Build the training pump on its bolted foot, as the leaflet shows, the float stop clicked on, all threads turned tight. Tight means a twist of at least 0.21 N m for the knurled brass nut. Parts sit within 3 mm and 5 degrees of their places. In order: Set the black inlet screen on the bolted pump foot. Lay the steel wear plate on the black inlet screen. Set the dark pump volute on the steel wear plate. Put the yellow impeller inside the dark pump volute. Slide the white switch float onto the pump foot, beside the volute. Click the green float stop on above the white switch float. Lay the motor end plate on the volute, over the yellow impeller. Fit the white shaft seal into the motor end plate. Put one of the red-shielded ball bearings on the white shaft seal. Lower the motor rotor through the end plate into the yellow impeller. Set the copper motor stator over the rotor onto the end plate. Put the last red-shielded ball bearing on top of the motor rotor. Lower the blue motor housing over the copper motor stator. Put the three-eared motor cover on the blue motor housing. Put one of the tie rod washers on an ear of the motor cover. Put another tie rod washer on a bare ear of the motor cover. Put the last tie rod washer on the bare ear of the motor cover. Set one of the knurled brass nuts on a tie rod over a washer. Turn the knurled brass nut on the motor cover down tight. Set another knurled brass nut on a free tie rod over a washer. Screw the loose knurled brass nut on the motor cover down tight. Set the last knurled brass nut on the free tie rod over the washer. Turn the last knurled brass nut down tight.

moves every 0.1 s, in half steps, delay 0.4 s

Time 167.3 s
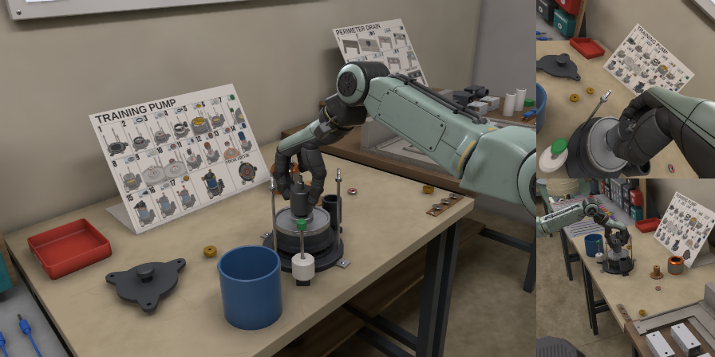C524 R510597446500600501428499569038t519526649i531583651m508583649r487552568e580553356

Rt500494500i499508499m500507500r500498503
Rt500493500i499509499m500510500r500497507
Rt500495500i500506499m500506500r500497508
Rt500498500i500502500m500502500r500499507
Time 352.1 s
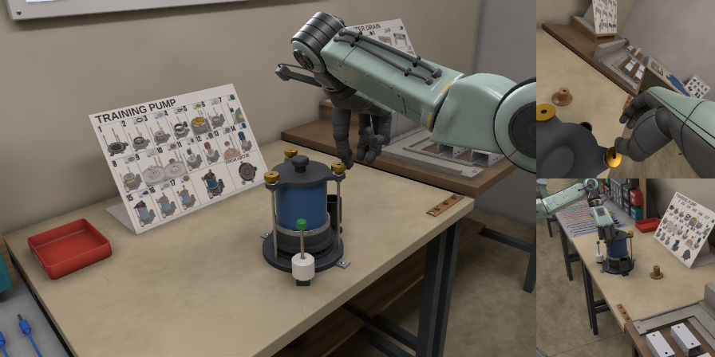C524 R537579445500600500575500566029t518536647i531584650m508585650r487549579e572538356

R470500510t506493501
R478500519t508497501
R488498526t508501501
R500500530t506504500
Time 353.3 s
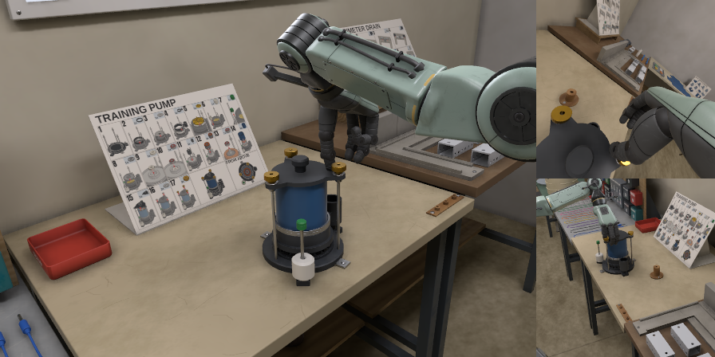C524 R533579449500600500575500566040t527526649i531584650m508585650r487549579e569534360

R490504467t493493501
R478504473t497491501
R468502479t500491501
R467500488t502493501
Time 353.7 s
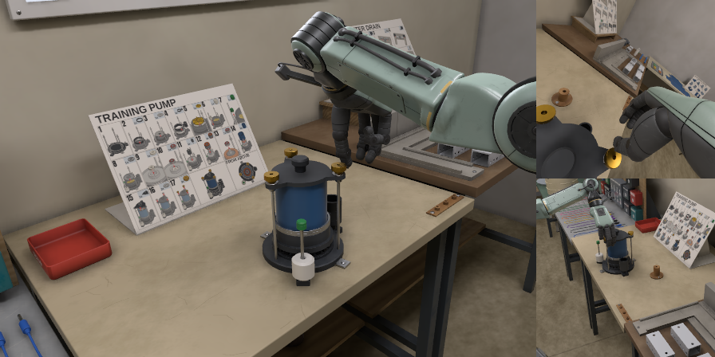C524 R537579445500600501576500566029t520537647i531584650m508585650r487549579e572538356

R471500496t503497501
R479500502t504501501
R485498504t503502500
R492498504t502502500
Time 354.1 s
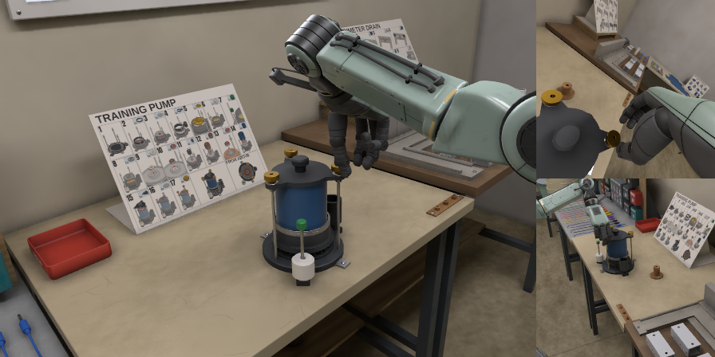C524 R532580439500600501575500566038t515527648i531584650m508585650r487549579e569538354

R496500502
hold
hold
R503500520
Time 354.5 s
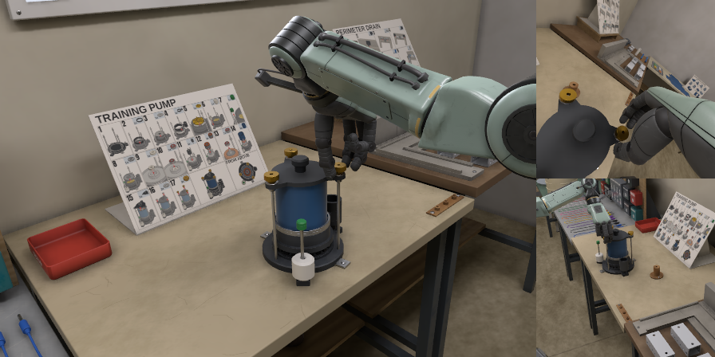C524 R528579440500600500575500566038t519527649i531584650m508585650r487549579e567536355

R507502538
R514500538
R520500530
R526500519t500506499
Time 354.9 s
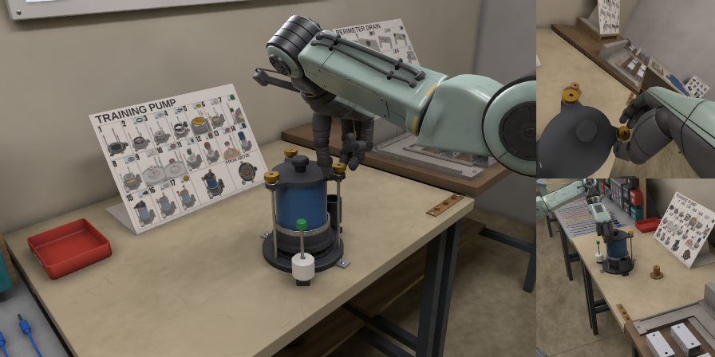C524 R527580440500600500575500566038t519527649i531584650m508585650r487549579e567535356

R530500510t498509499
R533500500t496510499
R532500487t493508499
R525502476t490505499
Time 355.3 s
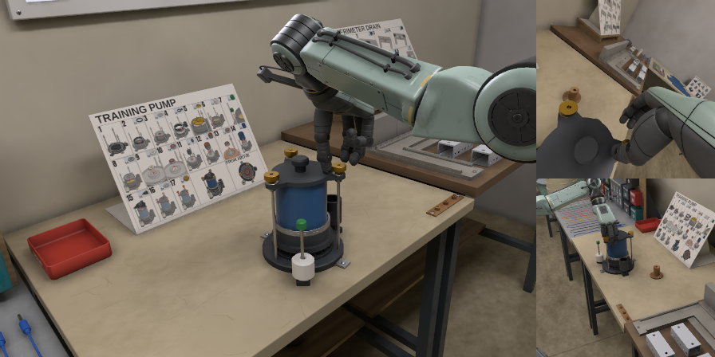C524 R530580448500600500575500566044t522521650i531584650m508585650r487549579e567533360

R513502470t489499499
R501502466t492495500
R489502467t495493501
R478502473t499492501
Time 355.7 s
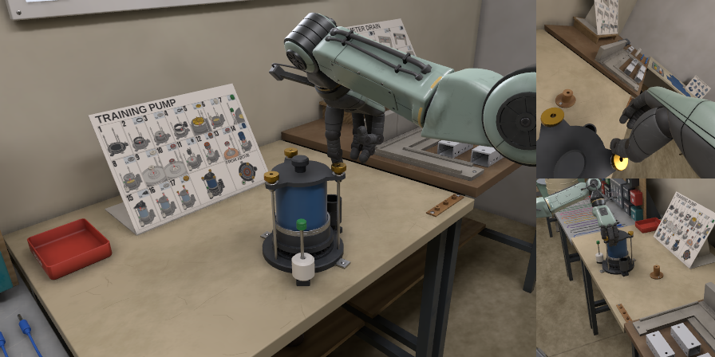C524 R536579448500600501576500565031t524534648i531584650m508585650r487549579e571536358

R472502481t501494501
R470500490t502495501
R471500496t503497501
R477500500t504500500
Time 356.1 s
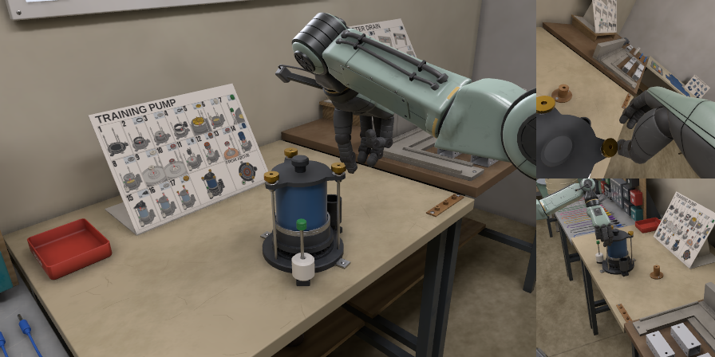C524 R536580441500600501575500566034t514531648i531584650m508585650r487549579e571538354

R485500504t503502500
R492498504
R496498502t501501500
hold
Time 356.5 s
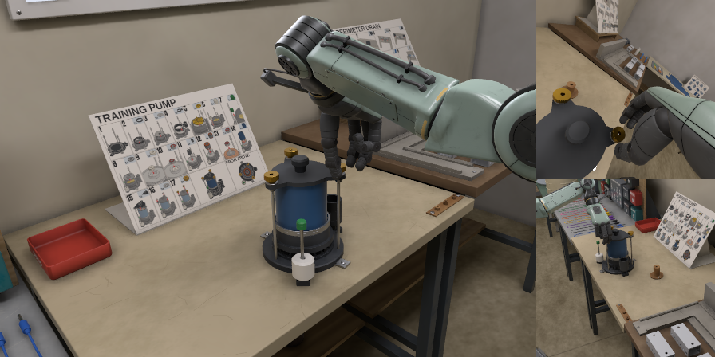C524 R529580439500600500575500566040t517525649i531584650m508585650r487549579e568536355

hold
R500502500500464500500t500502500i500497500m500498500
R500502500500428500500t500505500i500494500m500495500
R504500498502420501500t500505500m500495500
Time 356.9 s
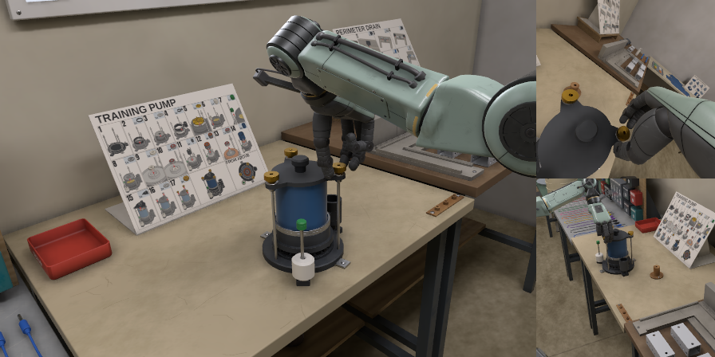C524 R527579440500600500575500566038t519528649i531584650m508585650r487549579e567536355

R504496498502422501500t500502500i500498500m500499500
R500498500500424503500t501508499i500495499m500496499r500500499
R499500502500426503500t500501500i500499500m500499500r500500501
R500500500502430501500i500501500r500500501
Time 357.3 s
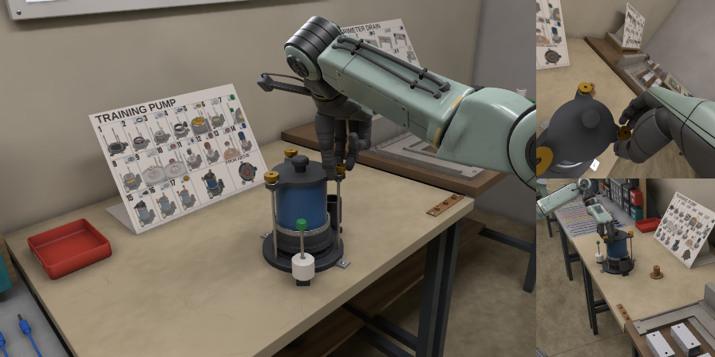C524 R527580440500600500542500591029t519532649i531579650m508581650r487549579e575542349

R502498501502432501500i500502500
R502500501500432503500
R502498501500434503500
R502498501499434502500
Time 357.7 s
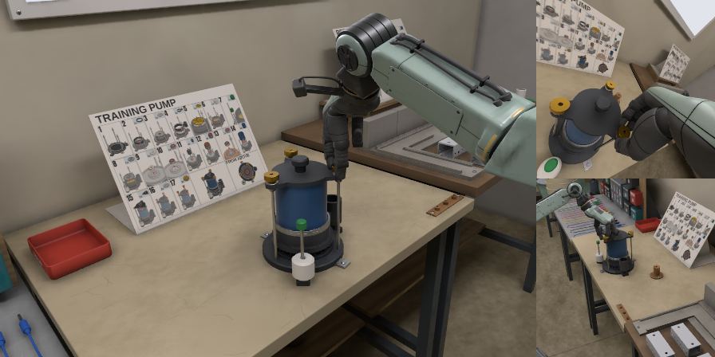C524 R527580440500600500487500599025t520534649i531578650m508579650r487549580e585546344

R500500500499434502500
R499500502500434503500
R500500500500432503500
R502498501500428500500
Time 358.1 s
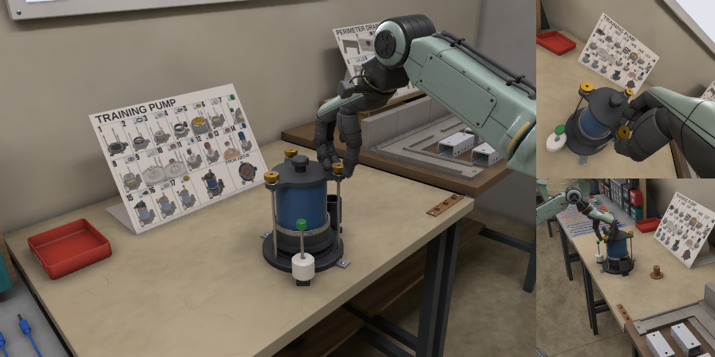C524 R528580440500600500440500580026t520533649i531578650m508579650r487549580e589547346

R502498501500426500500
R499498502499424502500
R499498502497422500500
R502498501497420500500
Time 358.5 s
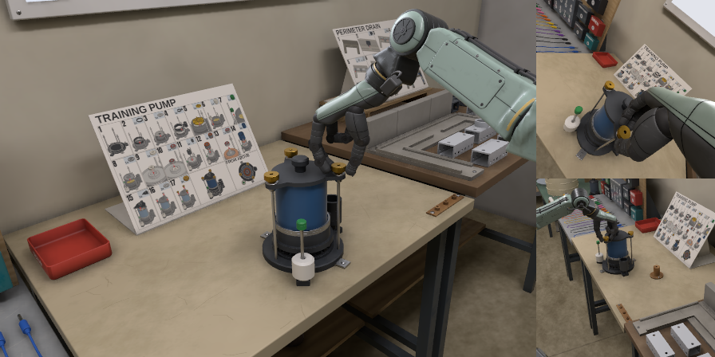C524 R528580439500600500408500540026t520533649i531578650m508579650r487549580e590543355

R500498500499420502500
R500496500500430500500
R498496499498460499500
hold
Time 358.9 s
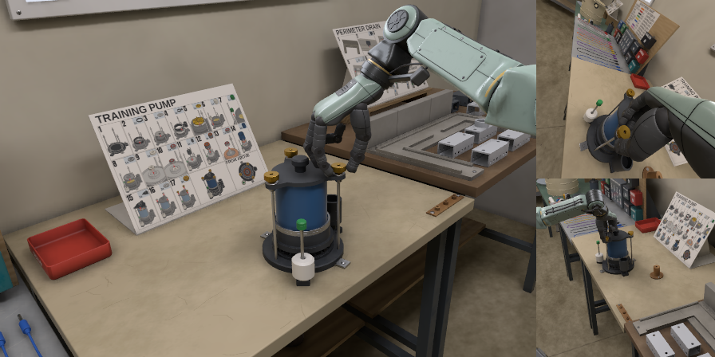C524 R528580440500600500402500482026t520533649i531578650m508579650r487549580e586534371

hold
Rt500503500i500498500m500497500
Rt500506500i500496500m500495500
Ri500496500m500495500
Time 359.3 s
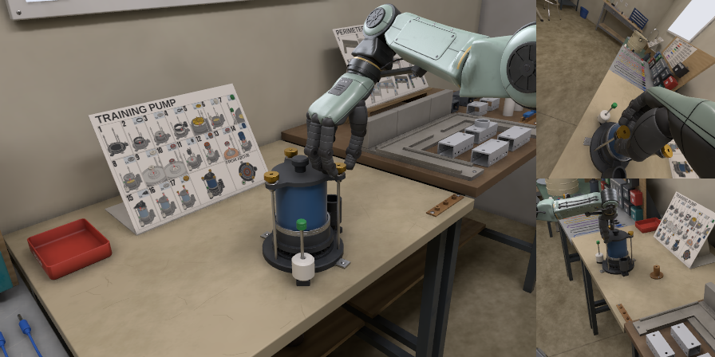C524 R527580440500600499413500451026t520533649i531578650m508579650r487549580e582526379

Rt499500500i500495500m500499500
R500500500t500504499i500499500m500498499
Rt501518495i499494498m499492497r500500497
Rt503531489i498488495m499486494r500500496
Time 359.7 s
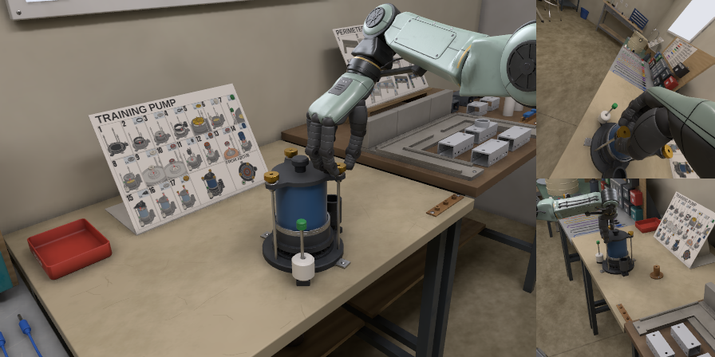C524 R528579440500600499413500451021t520536649i531575650m508576650r487549580e582526379

Rt504536485i497484494m499483492
R500500500500510500500r500500496
R498500499500540500500i497484494m499483492
R497500500500568500500t503534486i498483494r500500497
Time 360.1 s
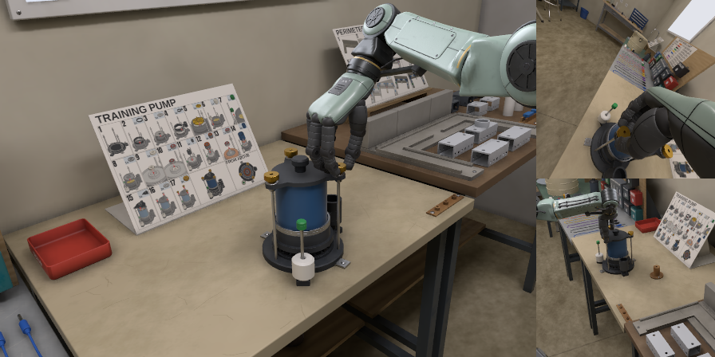C524 R528579440500600499413500451018t520538649i531574650m508575650r487549577e582526379

R497500500502580501500r500501497
R499500502502582501500
R497500500500578500500r500501497
R497500500501576498500
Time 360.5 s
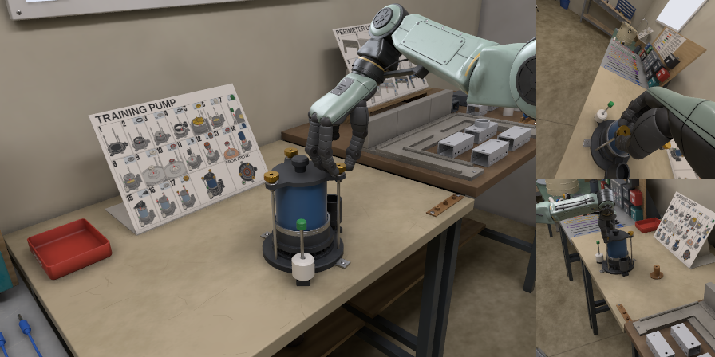C524 R528580440500600499403500477017t520538648i531574650m507574649r487549573e586533372

R499500502503574500500m500484493r500501497
R499500502503570500500
R498500503500568500500
R498500503500566500500
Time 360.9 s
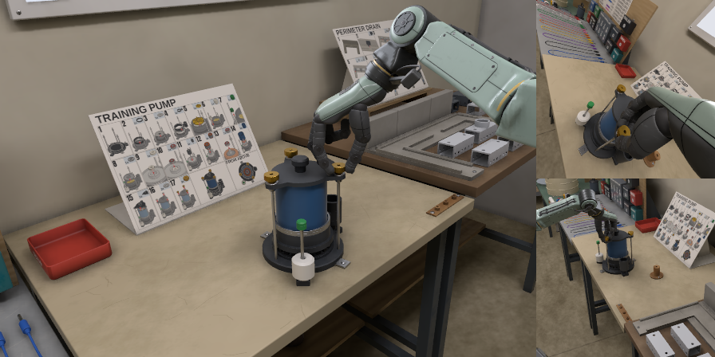C524 R528579439500600499407500537016t520538648i532574649m507574649r487550570e590543357

R499500504501566498500
R499500504501566498500
R499500504501566498500
R499500504501568498500
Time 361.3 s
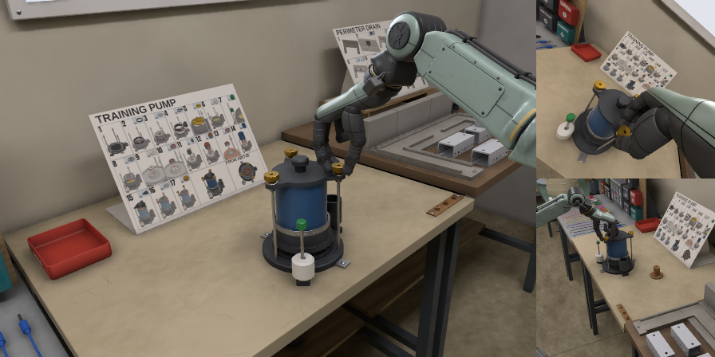C524 R527579439499600499438500579016t519538649i532573649m507574649r487551568e590547347

R501500506501568498500
R502500504500570497500
R502500504500572497500t509535486r500501499
R502500504500566497500
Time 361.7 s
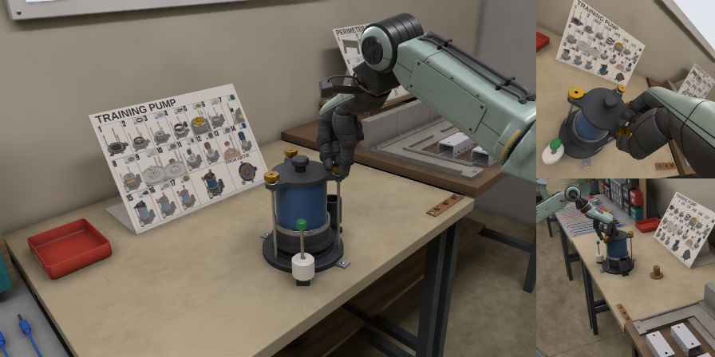C524 R527579439498600500484500599016t517538648i532572649m507575650r487551568e586547344

R502500504500538497500
Rt513535486m500483492
R505498504
hold
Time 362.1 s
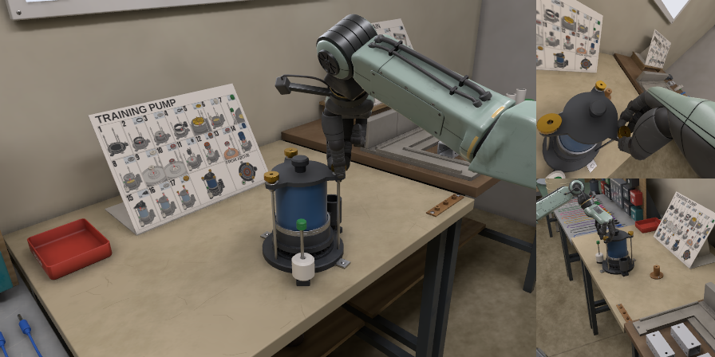C524 R527579439499600501535500594015t513539648i532571649m507575650r487552567e577543347

R505500504498502499500t510523492i497491496m500488495
Rt502506499i499498499m500497499
Rt499500500i500501500m500501500
Rt500500499
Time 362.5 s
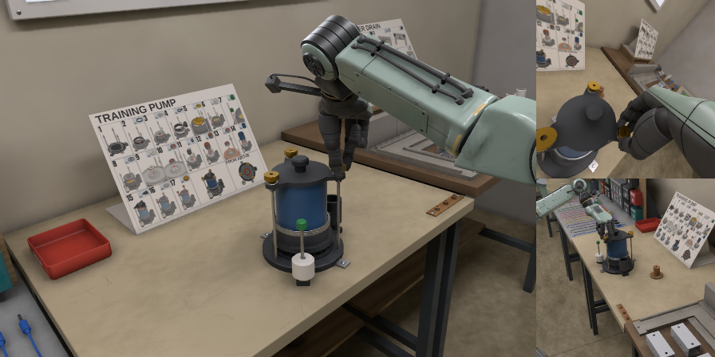C524 R527579439499600501539499592015t513539648i532571649m507575650r487552567e576543348

Rt501501499i500501500m500501500
Rt501501500i500501500m500501500
R502500501t501499500i500504500m500504500
Rt500498500i500504500m500503500
